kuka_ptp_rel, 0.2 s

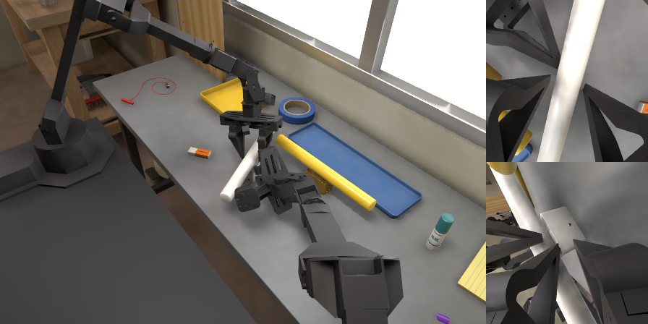R joints 54 61 56 -107 -27 2, 408 156 38, 9 85 -51, -5 -51 -86, 19. L joints 29 29 93 21 60 46, 425 197 61, -15 -26 -95, -48 86 -17, 44. Camera 0 -352 677, 43 60 -68, 80 -60 -1

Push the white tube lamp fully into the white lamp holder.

R: PTP_REL {A1 0.00, A2 -0.39, A3 0.58, A4 0.08, A5 0.04, A6 -0.12}
R: GRIP(17.7)
